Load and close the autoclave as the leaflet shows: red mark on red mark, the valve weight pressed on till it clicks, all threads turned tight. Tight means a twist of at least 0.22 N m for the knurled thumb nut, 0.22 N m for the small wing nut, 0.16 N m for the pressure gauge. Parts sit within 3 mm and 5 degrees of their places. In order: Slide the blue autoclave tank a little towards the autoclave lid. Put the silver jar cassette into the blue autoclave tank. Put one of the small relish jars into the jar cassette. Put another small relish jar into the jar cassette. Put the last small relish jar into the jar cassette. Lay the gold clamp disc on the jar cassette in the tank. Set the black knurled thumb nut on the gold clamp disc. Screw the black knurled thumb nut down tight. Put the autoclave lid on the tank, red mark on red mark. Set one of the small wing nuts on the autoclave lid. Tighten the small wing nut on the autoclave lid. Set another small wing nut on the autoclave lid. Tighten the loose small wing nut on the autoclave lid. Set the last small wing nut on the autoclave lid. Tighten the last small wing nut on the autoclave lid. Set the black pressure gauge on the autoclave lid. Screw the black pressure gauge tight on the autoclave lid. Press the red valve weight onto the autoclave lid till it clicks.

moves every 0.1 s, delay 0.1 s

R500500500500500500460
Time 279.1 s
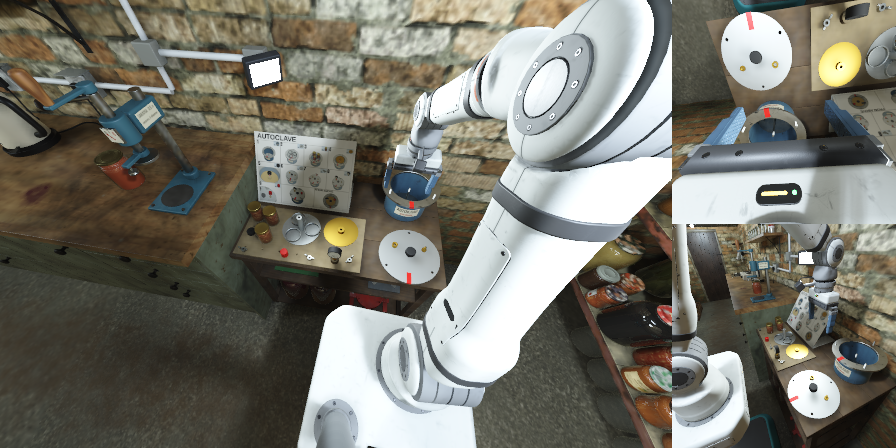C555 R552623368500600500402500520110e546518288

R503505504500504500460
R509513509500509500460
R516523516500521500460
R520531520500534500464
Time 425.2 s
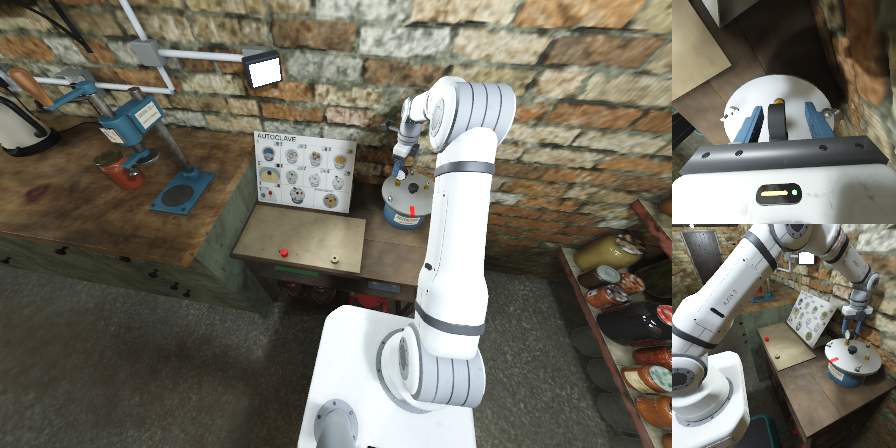C555 R558647419500600500550500587056e551552336

R512500520500494500500
R519500513500494500500
R524500505500494500500
R524500496500494500500
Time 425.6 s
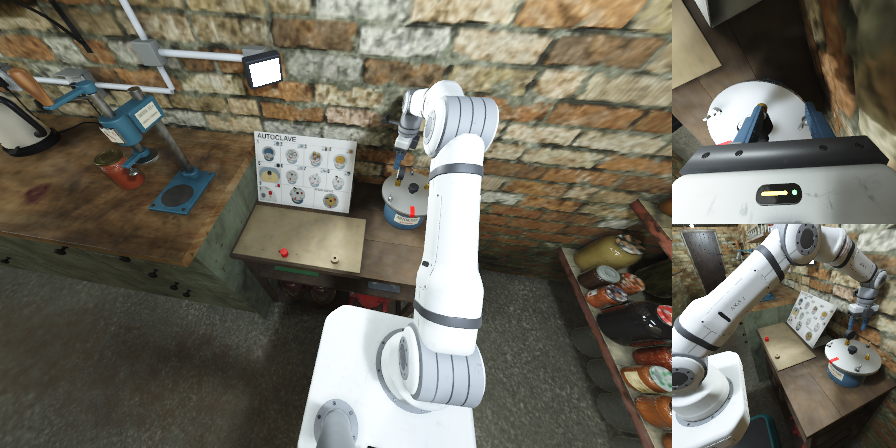C555 R563646426500600500543500590056e554558339

R523500489500494500500
R517500482500494500500
R509500478500494500500
R499500477500494499500
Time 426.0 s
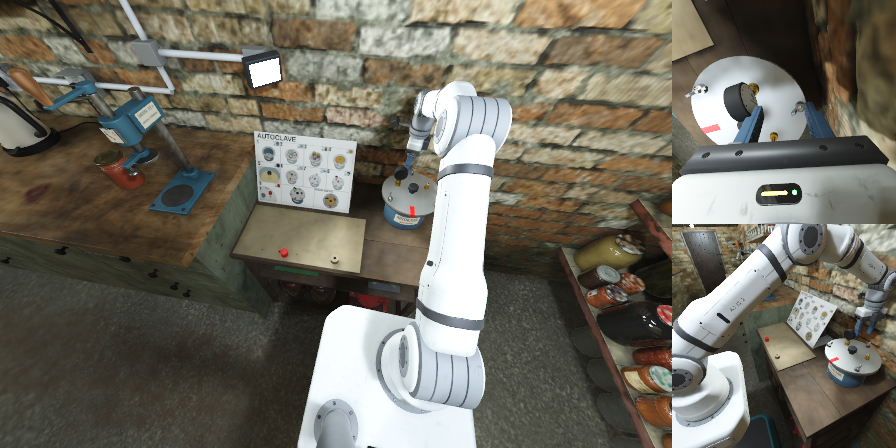C555 R570647423500600500536501593056e557555337

R490499479500494499500
R480499484500493500500
R474499491500494500500
R472500500500494500500
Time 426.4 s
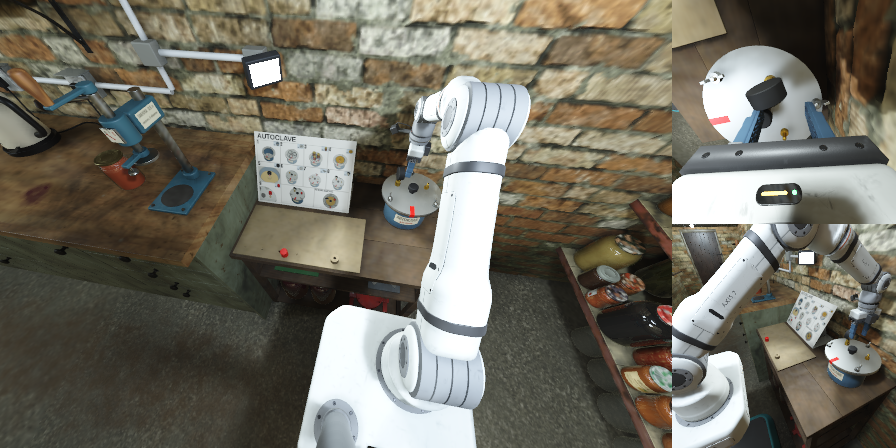C555 R566647415500600500527500596056e554548332

R472500509500494500500
R477500516499494501500
R484500521500494501500
R494501523500494500500
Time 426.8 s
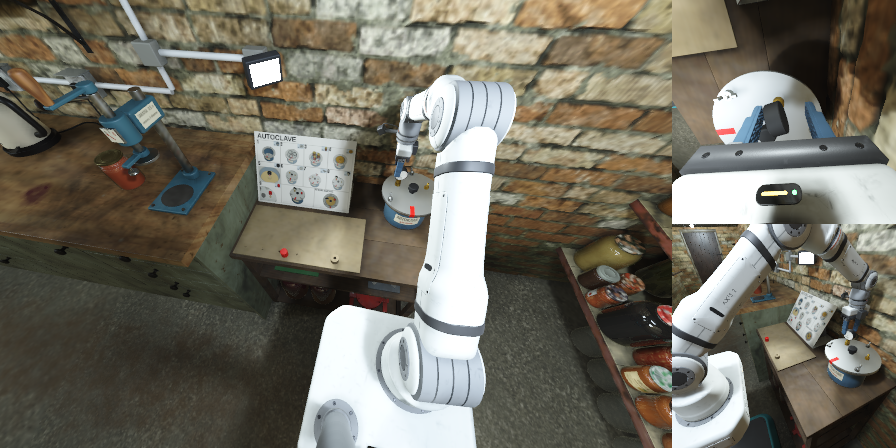C555 R557647417500600500520500598056e551549334

R503501523500494500500
R513501518500494500500
R521500512500494500500
R525500504501494500500
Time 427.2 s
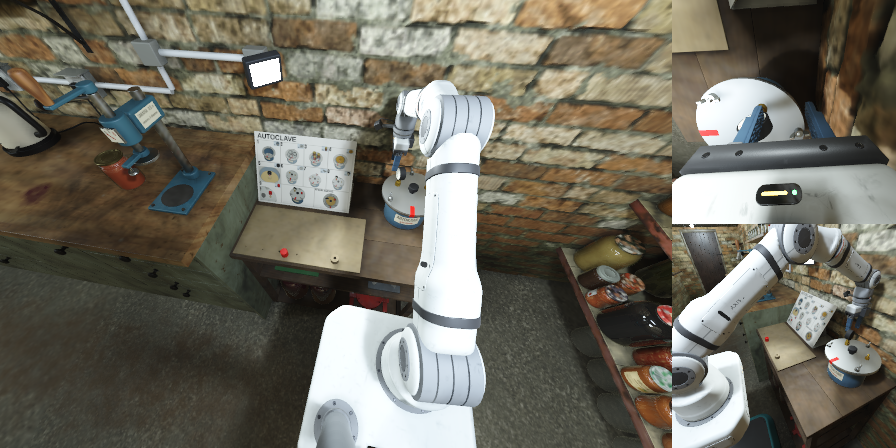C555 R558647426500600499510501599056e552558340

R526499497501494500500
R523500488500494500500
R515499482500494500500
R506500478500494500500
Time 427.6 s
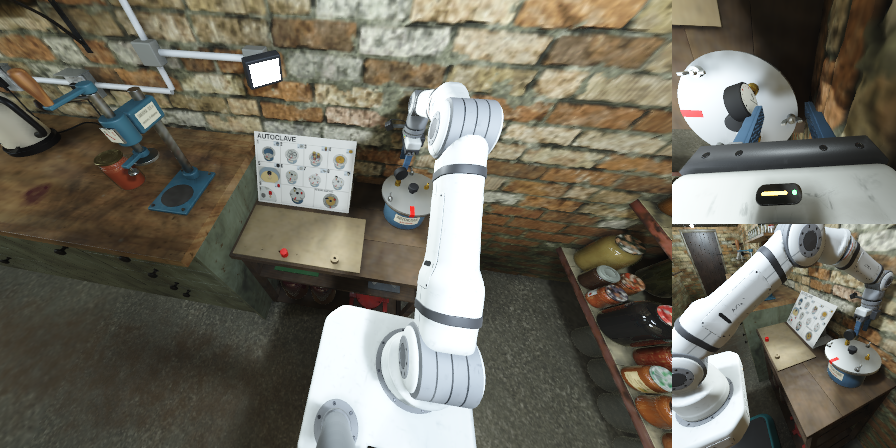C555 R567647424500600500502500600056e556556338

R497500477500494500500
R487500479500494500500
R478499484500494500500
R473499490499494500500
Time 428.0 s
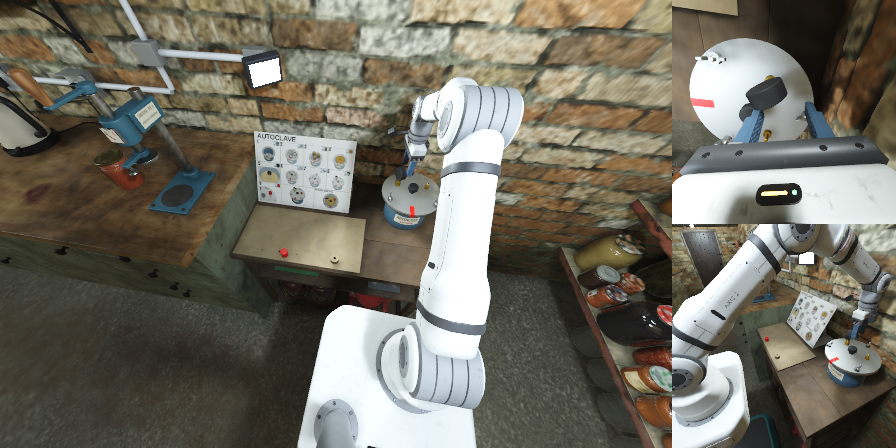C555 R565647416500600500494500600056e554549332

R470500499499494500500
R473500507500494500500
R478500515500494500500
R487500520500494500500
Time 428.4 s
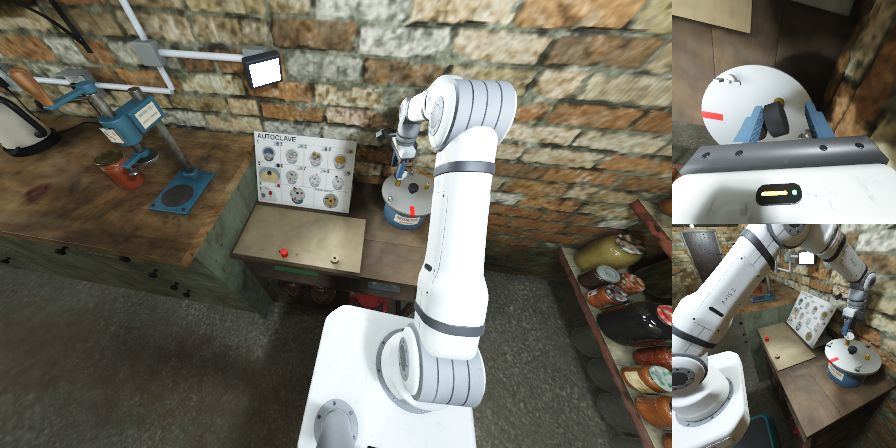C555 R555647416500600500485500599056e549549333

R496501523500495500500
R507501522500495500500
R516500518500494500500
R522500512500494500500
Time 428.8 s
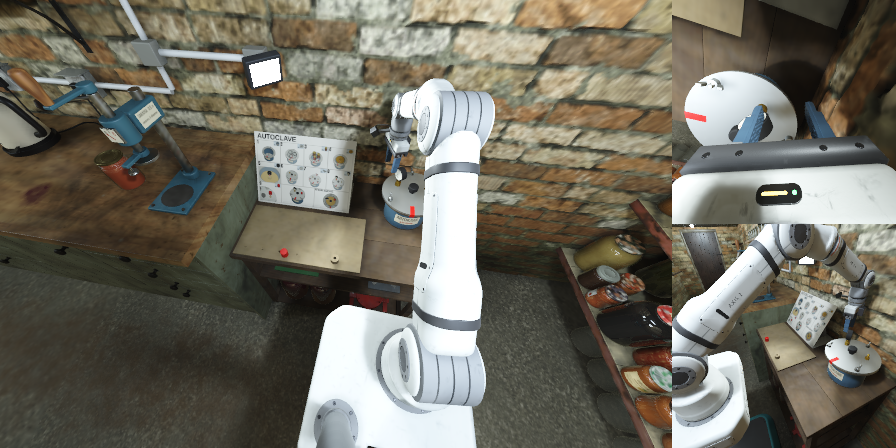C555 R554647425500600499478501598056e550557339

R526500505501494500500
R525500496501494500500
R521499488500494500500
R513499481500494500500
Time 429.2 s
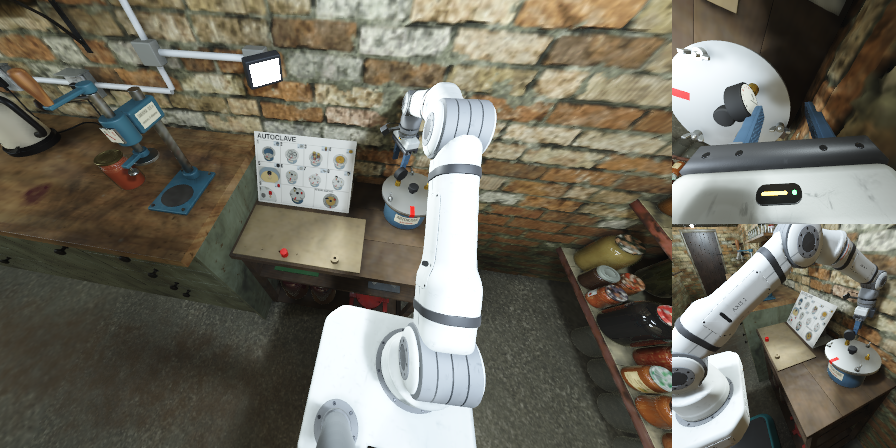C555 R562647426500600500471500596056e553558339

R504499477500494500500
R493500477500494500500
R483500482500494500500
R483500486500495500500
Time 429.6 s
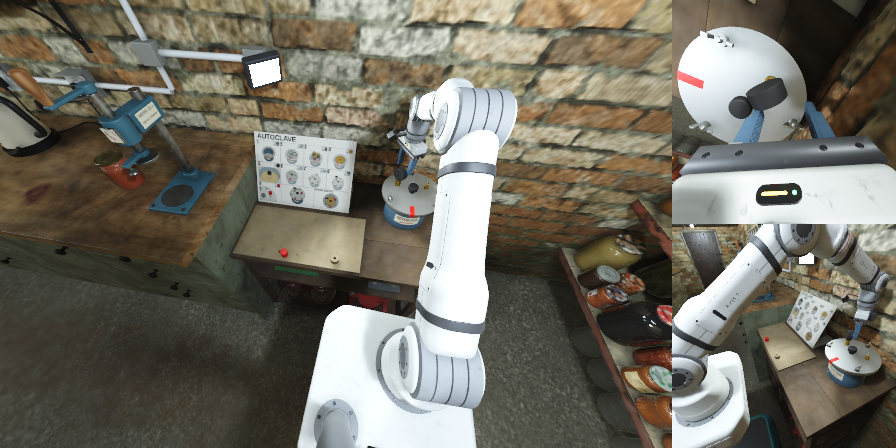C555 R564647418500600500462500593056e553550333

R491500487
R499500489
R503500493
hold
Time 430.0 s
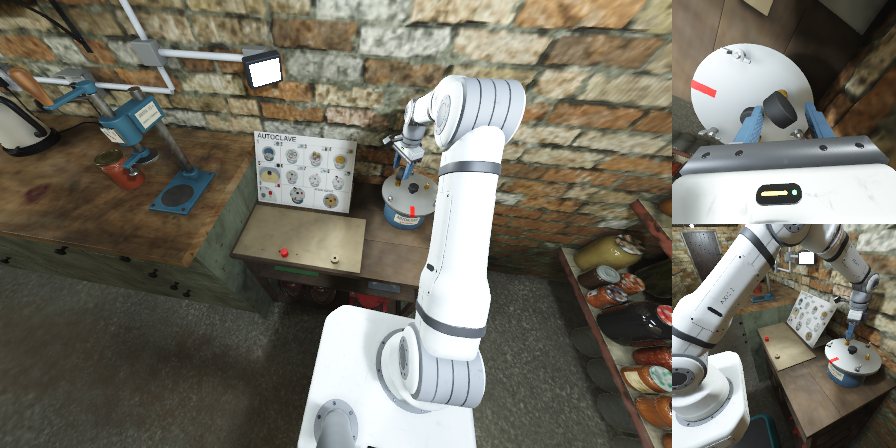C555 R561648413500600500459500591056e552546331

R500500500
hold
R500500500500500500460
R500500500500500500460
R500500500500500500460
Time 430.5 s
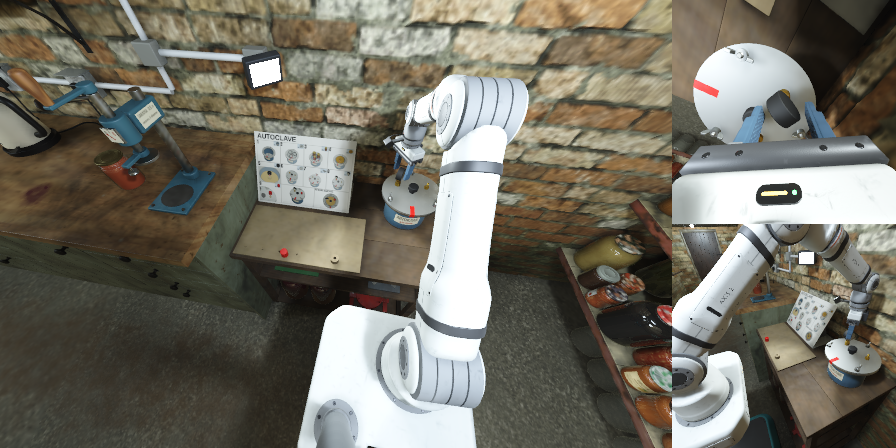C555 R561648413500600500459500591056e553547331

hold
R500500500500500500460
R500500499500500500462
hold
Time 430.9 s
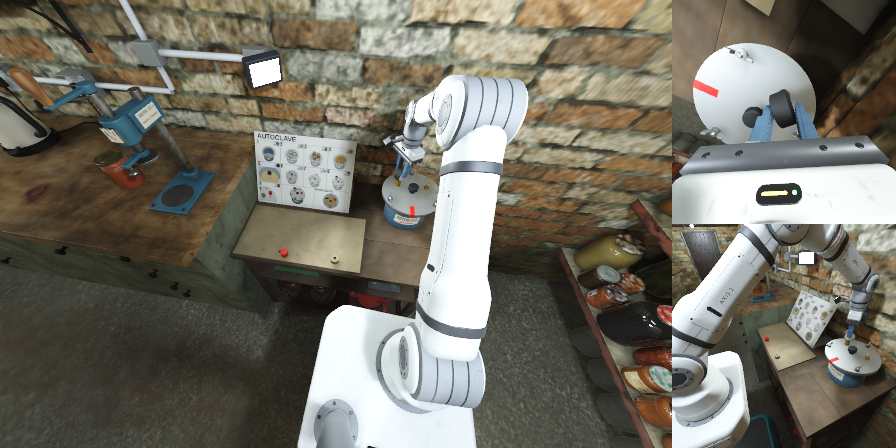C555 R561648413500600500459500591022e553547331

hold
R500499500500502500500
R500499500500511500500
R500499500500522500500
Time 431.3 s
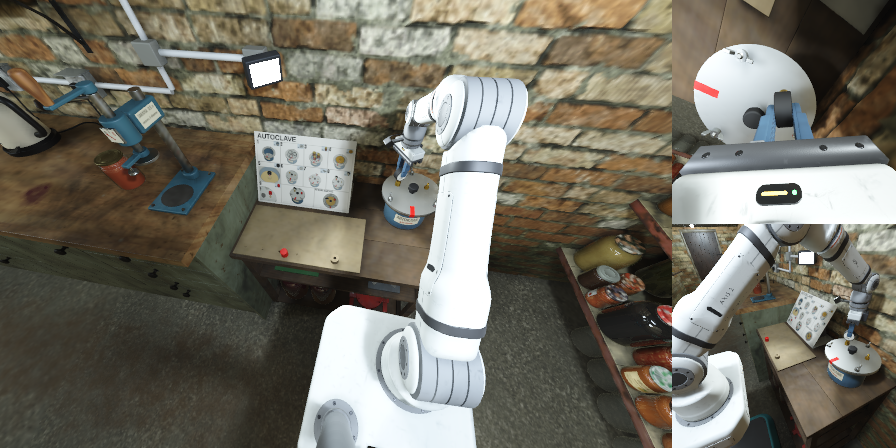C555 R561648413500600500464500593021e553547331

R500499500500528500500
R500499500500530500500
R500499500500530500500
R500499500500529500500
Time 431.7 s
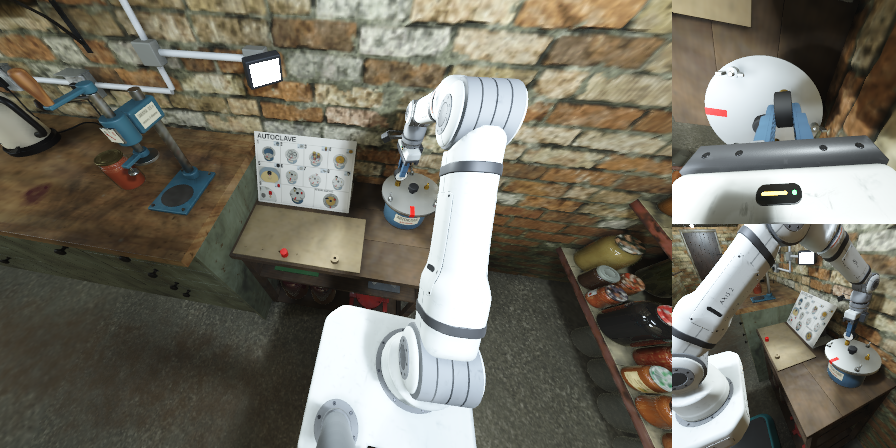C555 R561648413500600500503500600021e553547331

R500499500500519500500
hold
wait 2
R500498500500502500525
R500496500
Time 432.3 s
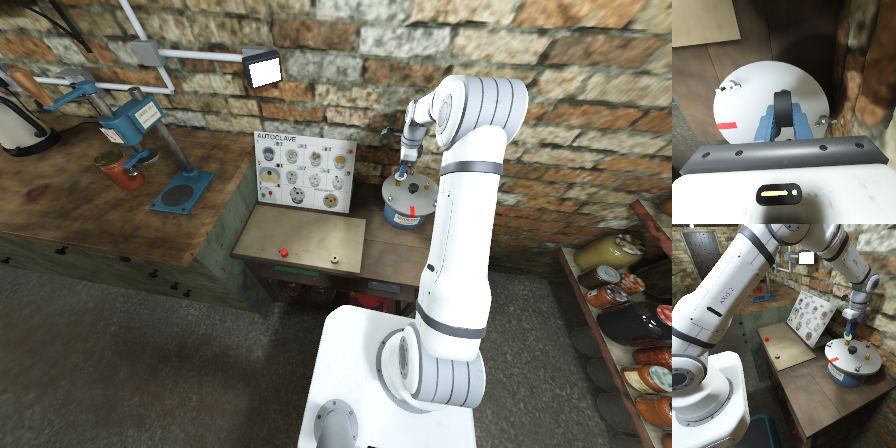C555 R561648413500600500518500598021e553547331

R500492500
R499488499
R494482497500500500500
R486478492500499500500
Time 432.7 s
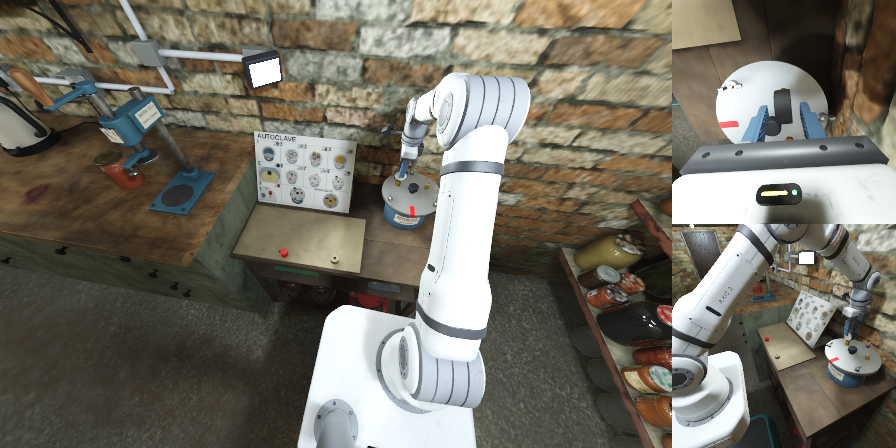C555 R561644412500600500520500598046e552545329

R469486483500498500500
R453500474500497500500
R442512469500496500500
R439517466499495500500
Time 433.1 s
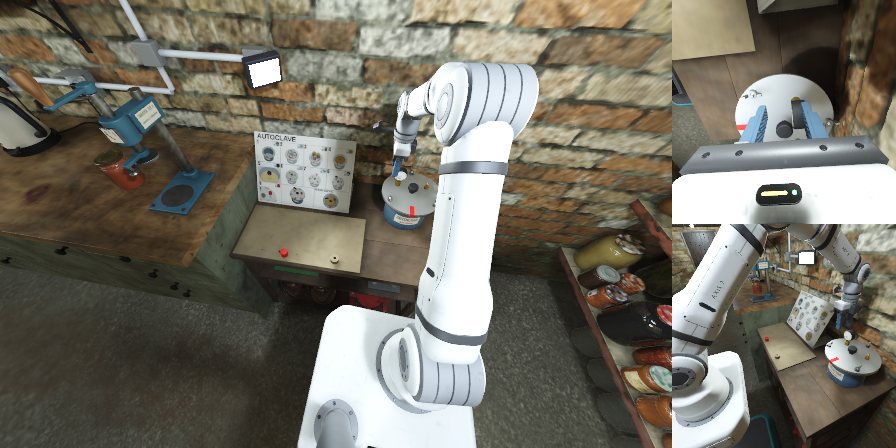C555 R547641405500600500516500599046e544538322

R438519466499495500500
R437519466500495500500
R437519466500494500500
R438519465500494500500
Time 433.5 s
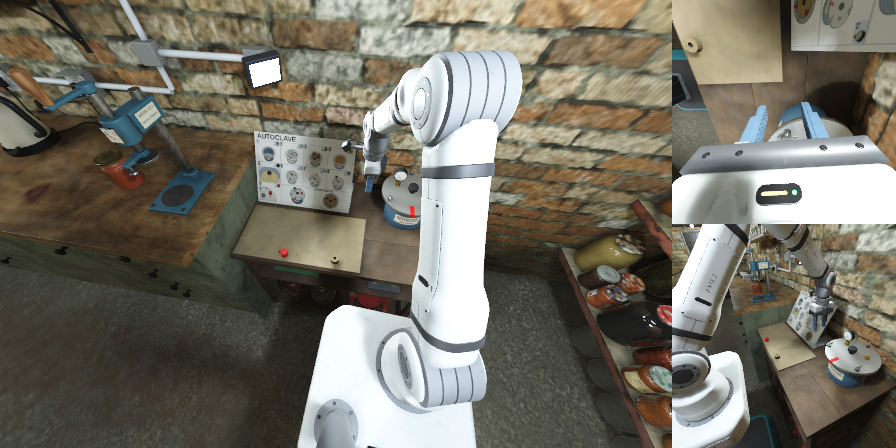C555 R523649391501600500509500600046e533535317

R438520466500494501500
R438519466500494501500
R438520466500494501500
R438520467500494500500
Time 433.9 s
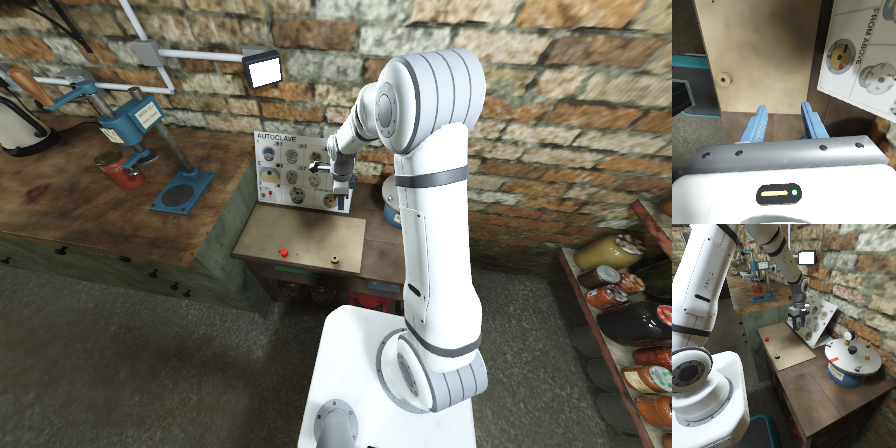C555 R498656378500600500501500600046e521535314

R438521467499494500500
R438522467499494501500
R439526467500495501500
R441529467500496501500
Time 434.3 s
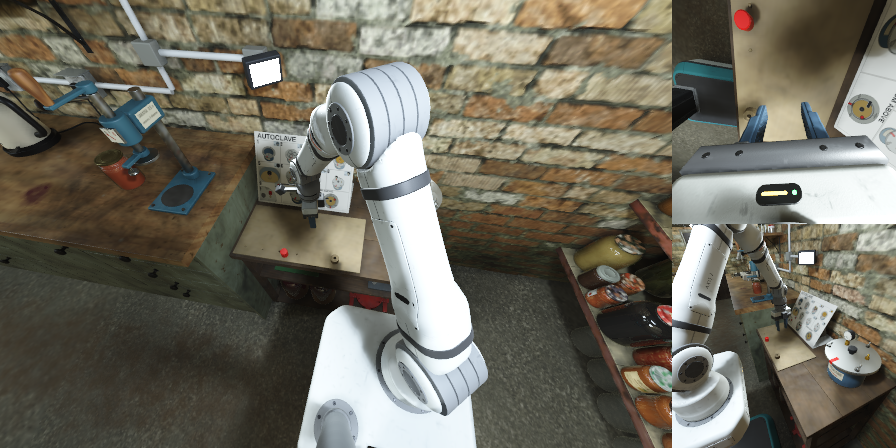C555 R473665364500600500493500600046e506539312

R445533470500496501500
R452536474
R468534482
R482528490
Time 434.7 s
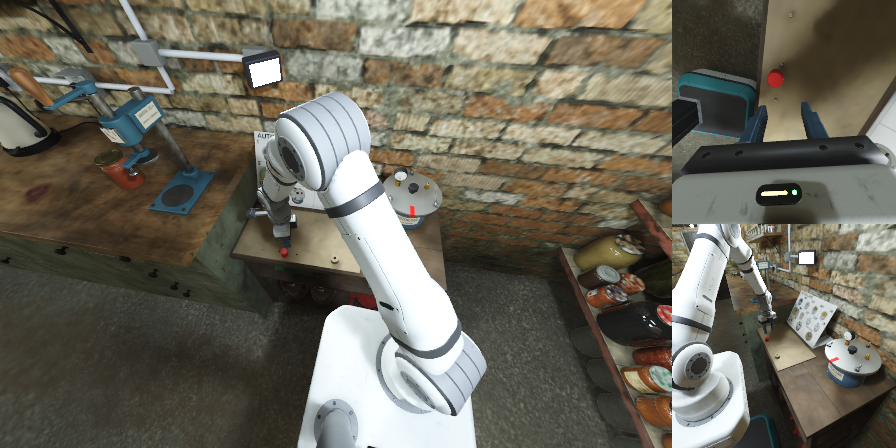C555 R453679352500600500488500599046e491548312

R494516497500500500500
hold
hold
hold
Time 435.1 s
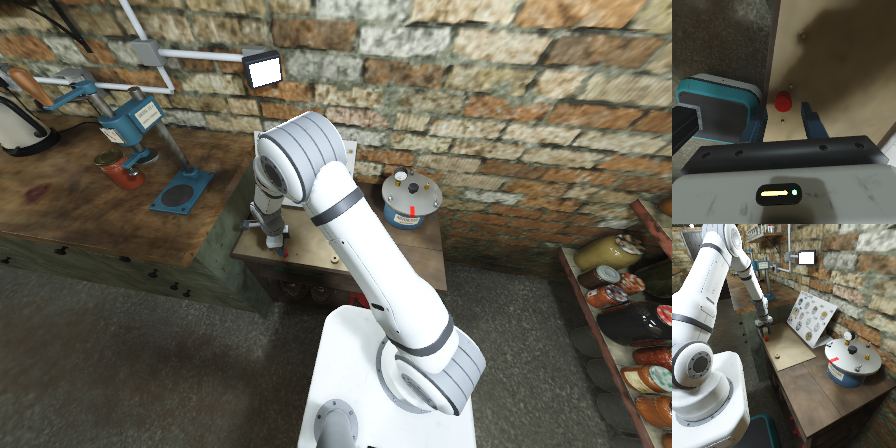C555 R450684351501600500488500599046e489551312

hold
hold
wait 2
R501512500
R501524499
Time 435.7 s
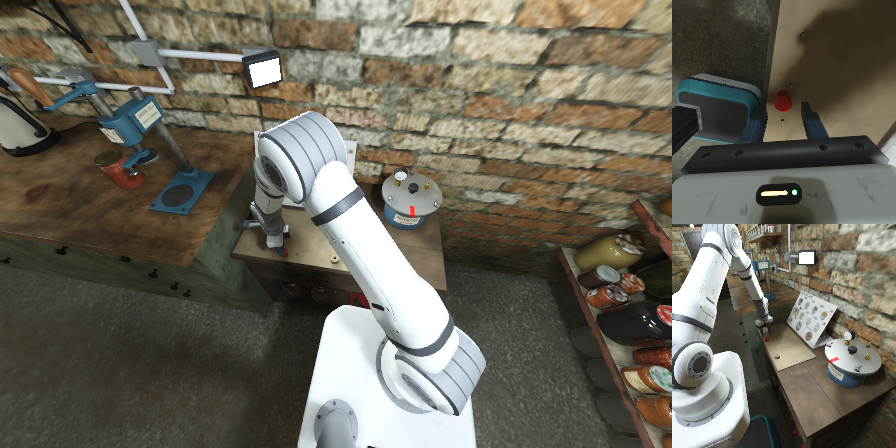C555 R450685351500600500488500599046e488552313

R501529499
R500523500
R501513500
hold
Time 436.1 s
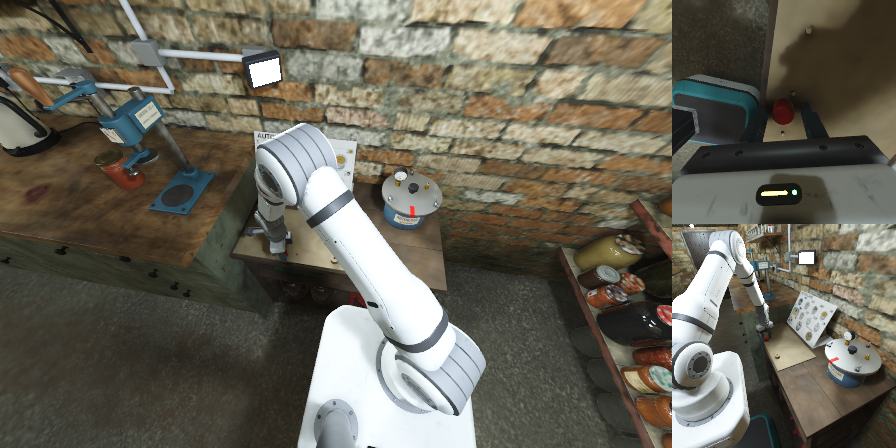C555 R450695351500600500488500599046e485558316

hold
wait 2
R500500500500500500460
R500500499500500500460
R500500499500500500460
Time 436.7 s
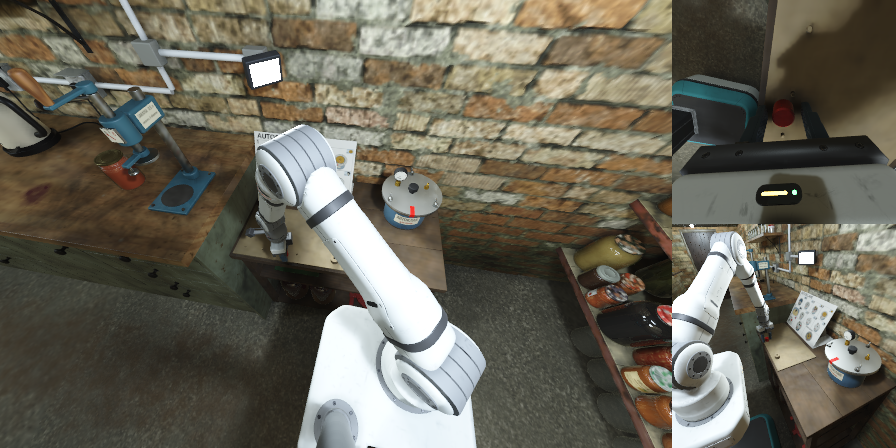C555 R450695351500600500488500599042e485558316

R500500500500500500463
hold
hold
R502495501
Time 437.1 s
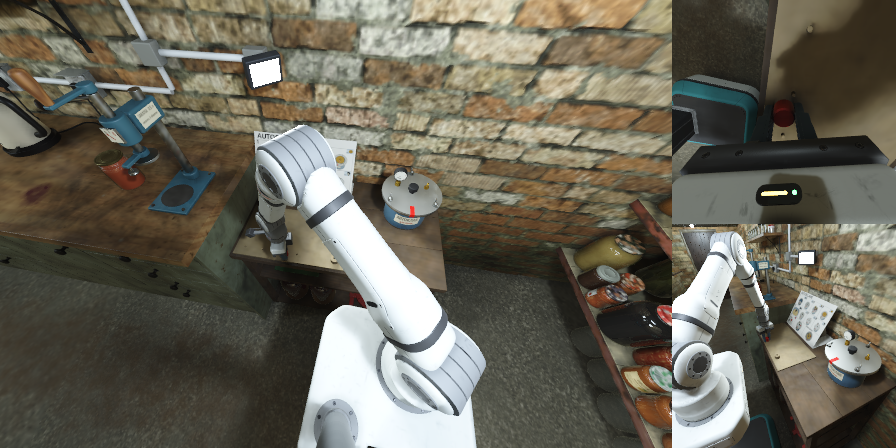C555 R450695351500600500488500599027e485558316

R507486503
R520476508500498501500
R537470515500496501500
R552468521500494500500
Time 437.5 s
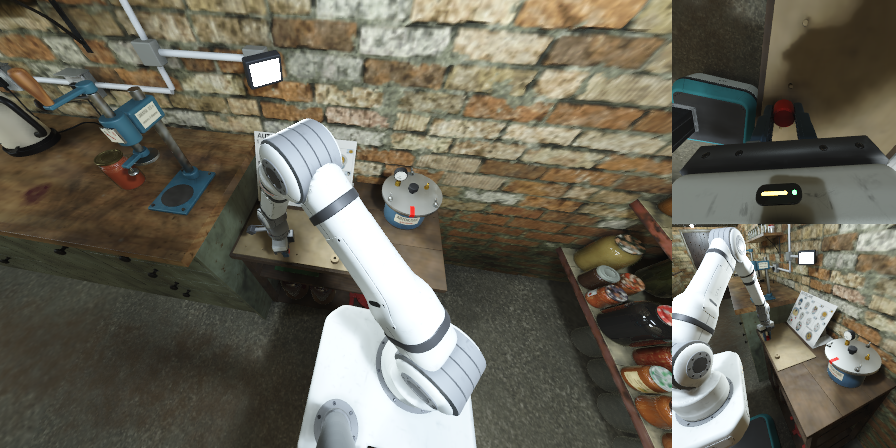C555 R455689353499600500487500599027e492551316

R560468524500492499500
R563469525500491499500
R564470526500490500500
R564471526500489500500
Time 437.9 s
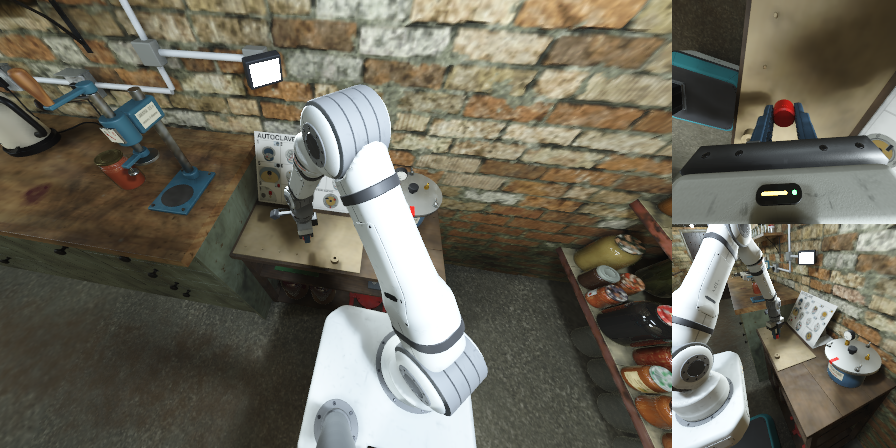C555 R479677362500600500476500597027e510541317

R564472526500488499500
R565472526500487499500
R565472527500487499500
R565473527500487499500
